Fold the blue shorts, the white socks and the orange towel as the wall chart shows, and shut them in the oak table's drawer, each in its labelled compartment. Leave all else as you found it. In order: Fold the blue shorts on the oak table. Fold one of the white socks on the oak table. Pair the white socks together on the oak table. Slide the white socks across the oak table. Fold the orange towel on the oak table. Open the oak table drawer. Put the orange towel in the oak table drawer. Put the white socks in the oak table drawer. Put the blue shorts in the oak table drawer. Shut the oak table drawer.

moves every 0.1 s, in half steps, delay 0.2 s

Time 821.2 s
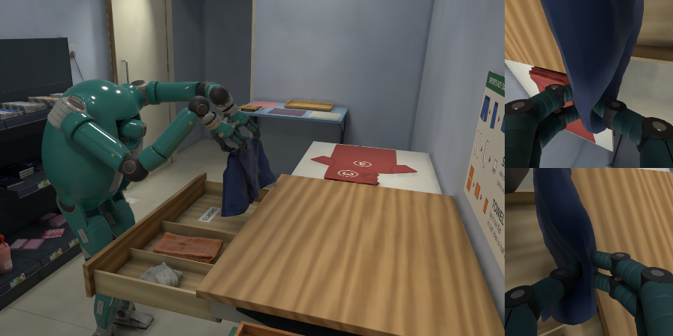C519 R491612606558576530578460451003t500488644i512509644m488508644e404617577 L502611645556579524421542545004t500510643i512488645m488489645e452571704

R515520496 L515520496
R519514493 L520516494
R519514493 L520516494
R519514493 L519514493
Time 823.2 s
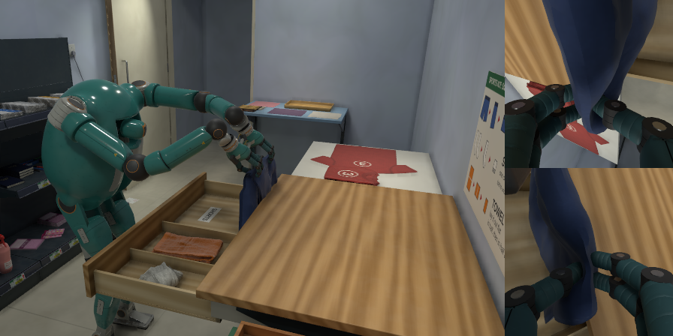C519 R505629602558576530578460452003t500488644i512509644m488508644e405618580 L517629640556579524421542545004t500510643i512488645m488489645e449581693

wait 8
R493504501 L495502502
R485508504 L487506505
R482510505 L484508506
R485506504 L484506506
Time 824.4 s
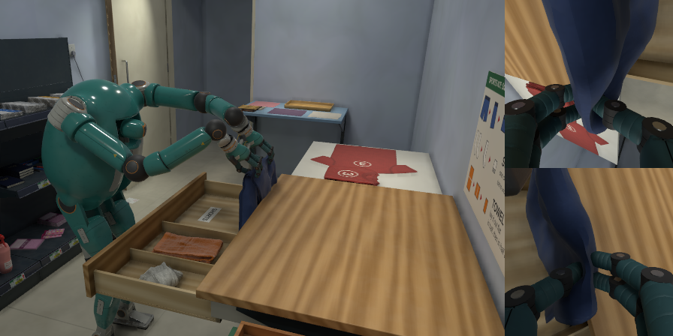C519 R504630602558576530578460452003t500488644i512509644m488508644e404619580 L516630641556579524421542545004t500510643i512488645m488489645e449581694

R485506504 L484508506
R484508506 L485508504
R482510505 L483510503
R482512505 L480510504
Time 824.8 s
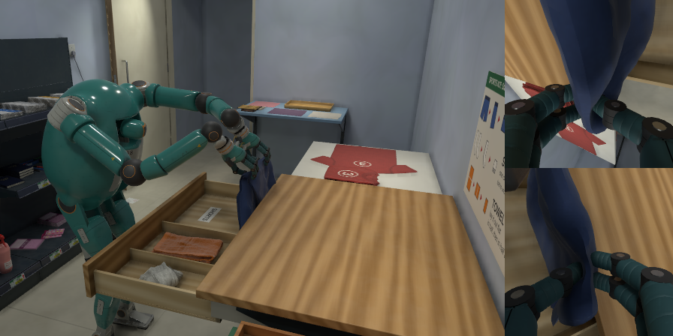C519 R501631603558576530578459452003t500488644i512509644m488508644e402622579 L512631642556579523421542545004t500510643i512488645m488489645e450583697

R482510505 L481512507
R481510507 L481510507
R481512507 L481512507
R482512505 L482512505
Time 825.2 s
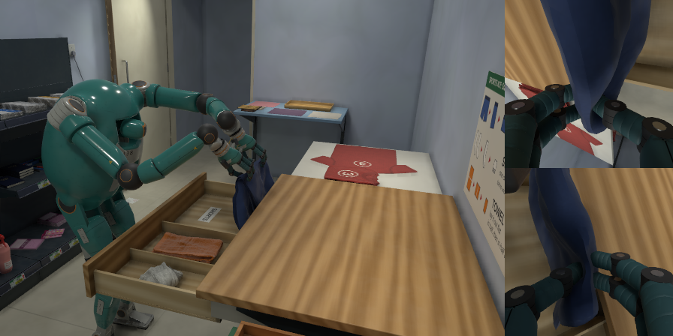C519 R497634604558576530578459452003t500488644i512509644m488508644e399626579 L509634643556579523421542545004t500510643i512488645m488489645e451584700

R482510505 L482512505
R482510505 L482510505
R482512505 L482510505
R482512505 L481512507
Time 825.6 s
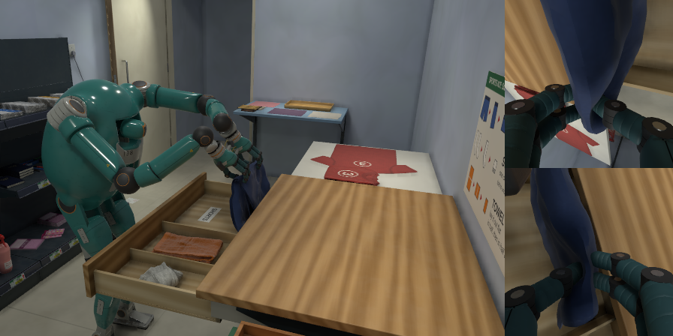C519 R493636606558575530578459452003t500488644i512509644m488508644e396629578 L505636644556579523421542545004t500510643i512488645m488489645e451586703

R482512505 L481512507
R481512507 L482512505502500501500
R482514505501500503500 L482514505
R480514504 L482516505
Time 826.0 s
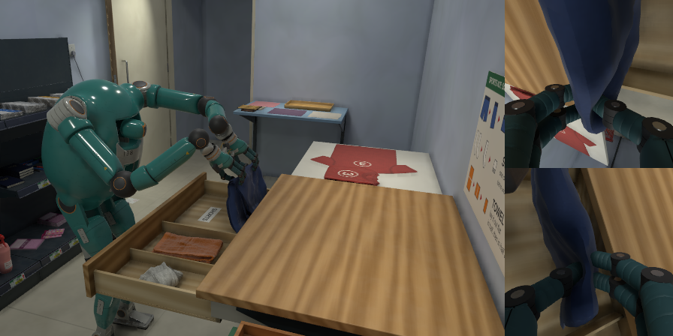C519 R490639607558575530578459452003t500488644i512509644m488508644e393633578 L501639645556579523421542545004t500510643i512488645m488489645e452588705

R482512505 L482514505499498502500
R482514505500498500500 L482512505
R482514505 L482512505
R482514505 L481514507502500501500
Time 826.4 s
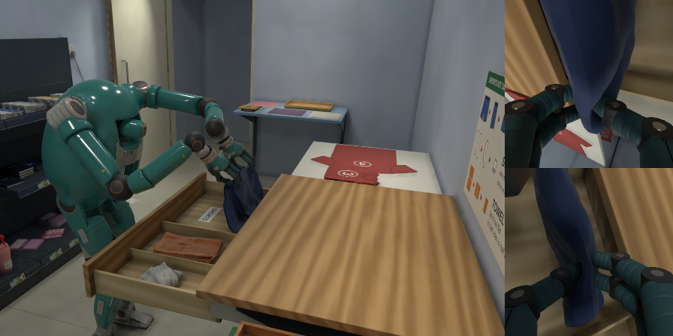C519 R486642608557576530578460451003t500488644i512509644m488508644e390636578 L497642646555580524421542544004t500510643i512488645m488489645e452590706

R482512505 L481514507
R484510506 L484512506
R489508504501500503500 L490506502
L496502500
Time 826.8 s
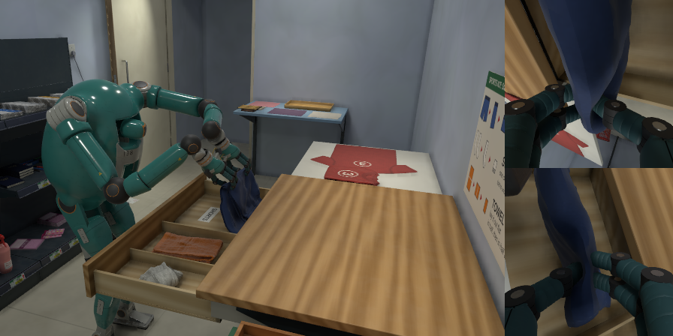C519 R482644609557576531578460452003t500488644i512509644m488508644e386639578 L494645647555580524421541545004t500510643i512488645m488489645e452592708

hold
L500500500
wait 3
R490508502500498500500 L492508503499498502500e502498501
R480518504 L482518505501498503500
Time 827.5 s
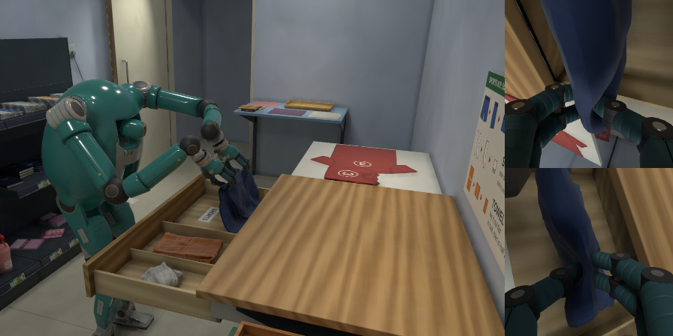C519 R481646609557576531579461452003t500488644i512509644m488508644e386640578 L492646648555580524421541545004t500510643i512488645m488489645e452593708

R475524506499498502500 L477522507
R477522507 L475522506501500503500
R480522506501498503500 L477522507
R480522506 L477524507501498503500
